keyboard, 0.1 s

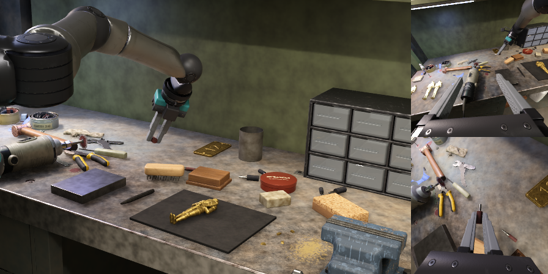R -116 453 1421, -36 85 39, 93 28 25, 13. L -505 297 1195, 58 36 73, 78 3 -63, 80. Camera 1383, 1 30 95, 100 -3 0

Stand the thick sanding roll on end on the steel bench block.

R> a13 r6 s15 k6 e7 j3 x13
